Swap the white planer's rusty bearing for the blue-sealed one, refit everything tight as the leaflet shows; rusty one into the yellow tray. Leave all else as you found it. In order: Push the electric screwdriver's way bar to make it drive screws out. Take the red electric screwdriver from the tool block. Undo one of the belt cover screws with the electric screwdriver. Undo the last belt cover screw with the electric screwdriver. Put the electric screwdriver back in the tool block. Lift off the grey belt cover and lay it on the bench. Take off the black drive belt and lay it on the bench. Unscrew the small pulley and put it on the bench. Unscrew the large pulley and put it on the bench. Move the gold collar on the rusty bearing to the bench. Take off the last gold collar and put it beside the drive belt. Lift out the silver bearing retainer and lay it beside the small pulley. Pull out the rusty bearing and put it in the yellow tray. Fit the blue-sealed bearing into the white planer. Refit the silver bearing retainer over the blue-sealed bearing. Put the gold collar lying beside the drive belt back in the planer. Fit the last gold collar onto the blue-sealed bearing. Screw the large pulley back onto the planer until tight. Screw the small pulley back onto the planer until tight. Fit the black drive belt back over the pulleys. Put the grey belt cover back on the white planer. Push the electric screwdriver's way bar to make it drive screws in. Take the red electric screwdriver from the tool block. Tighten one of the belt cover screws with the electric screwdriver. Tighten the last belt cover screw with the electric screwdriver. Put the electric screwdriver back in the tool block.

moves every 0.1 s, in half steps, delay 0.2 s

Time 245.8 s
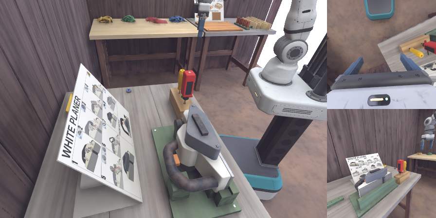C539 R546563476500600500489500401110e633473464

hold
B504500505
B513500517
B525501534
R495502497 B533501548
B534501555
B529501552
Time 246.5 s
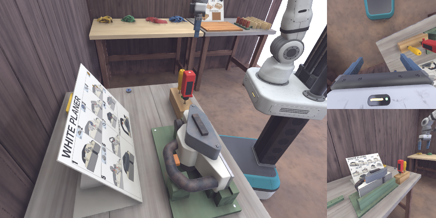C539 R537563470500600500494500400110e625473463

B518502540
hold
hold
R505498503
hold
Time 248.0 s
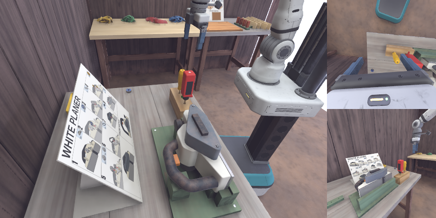C539 R538570446495600507556509417110e623471458

R552538407508400512500
R549538407505402512500
R547536408502406511500
R542530421499420511500
R534524436498436510500
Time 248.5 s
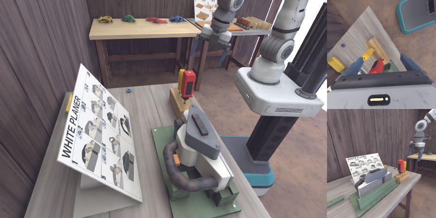C539 R552580421478598502597522495110e632471458

R523516456498456507500
R513510473498472504500
R508506488498486501500
hold
R500500500
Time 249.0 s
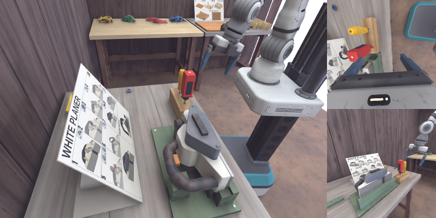C539 R556583413475597494594526523110e633470458

hold
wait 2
R498518501
R497540500
R496568501
R494584502
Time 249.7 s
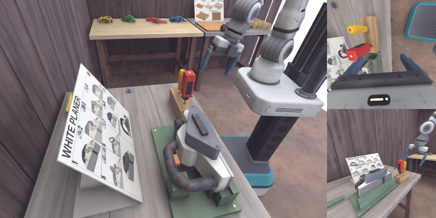C539 R556586413475597494594526523110e631471456

R494594505
R493592504500502500500
R494580502
R498566501
R496552501
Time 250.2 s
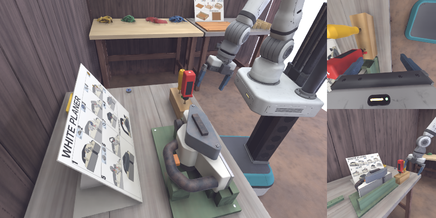C539 R555607414475597494594526523110e614475446

R490540498
R482522495
R479508494
R480500496
R482500497
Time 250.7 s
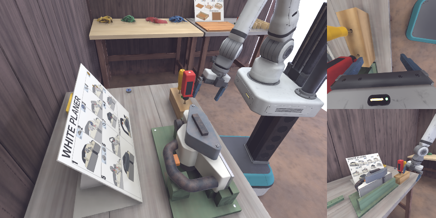C539 R553617413475597494594526522110e605479441

R487498498
hold
hold
hold
hold
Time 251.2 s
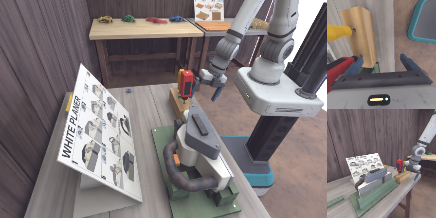C539 R550617413475597494594525522110e604479440

R514490504
R527474506
R525444505
R513416502
R503396500
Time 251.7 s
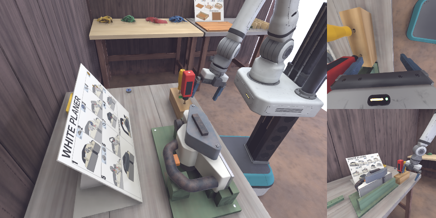C539 R553614413475597494594526522110e610476444

R500386500500500497500
R493386498502500493500
R485392495504498489500
R475410493502500485500
R465432491503500482460
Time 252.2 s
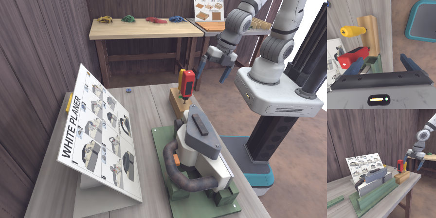C539 R553588413477597495595523523110e628471455

R441458488504500480500
R420480482506500479500
R416498480506500479500
R429508482504500483500
R451508490502500490500
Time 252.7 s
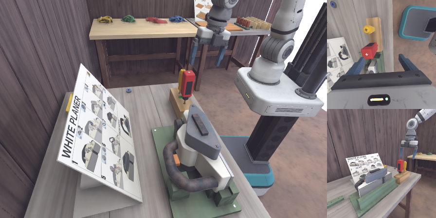C539 R539575410493600498597507523091e614474449

R471504494
R487502498
R496500498500500500500
hold
hold
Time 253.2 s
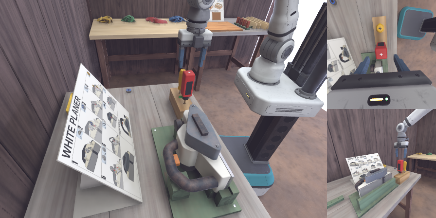C539 R530576408500600500597500523070e606477445

hold
R500522503
R498548504
R497576503
R498586501
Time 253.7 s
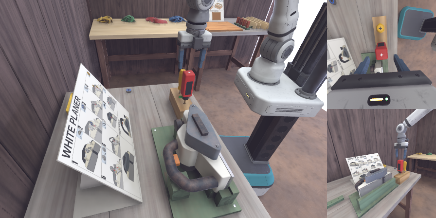C539 R530580408500600500597500523070e604478445

R500582500
R500568500
R500548500
R500532500
R500516500
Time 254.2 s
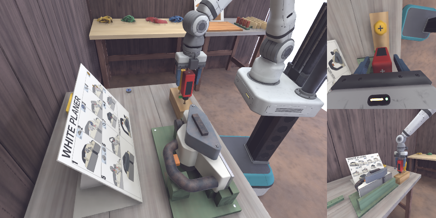C539 R530599408500600500597500523070e596482441

hold
hold
R500498500500500500460
R500498500500500500460
R500500500500500500460
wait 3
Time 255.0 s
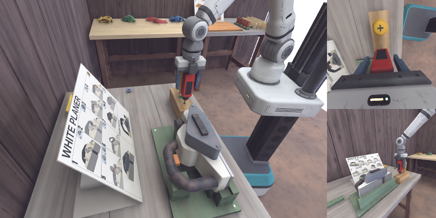C539 R530601408500600500597500523070e595483440

R500498500500500500460
R500498500500500500460
R500498500500500500460
R500500500500500500490
R500500500500500500490
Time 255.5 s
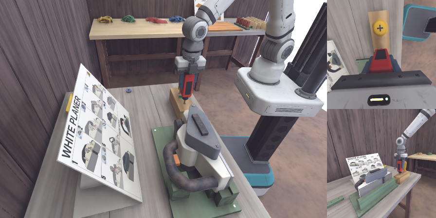C539 R530601408500600500597500523042e595483440

R500500500501500502490
hold
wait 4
R500478500
R500456500
R500434500
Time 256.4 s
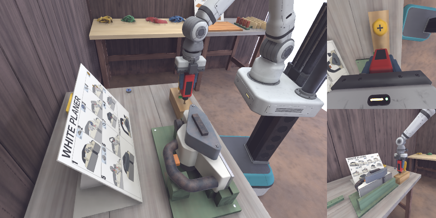C539 R530601408500600500597500523042e595483440

R501430502
R500432500
R502438496499506498500
R502440477499518498500
R503440458500530500500
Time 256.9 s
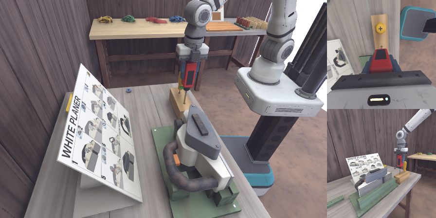C539 R530586408500600501597500523042e602479444

R504432435500540500500
R505426421500548500500
R506426418500548500500
R505432421500546500500
R505440429500542500500
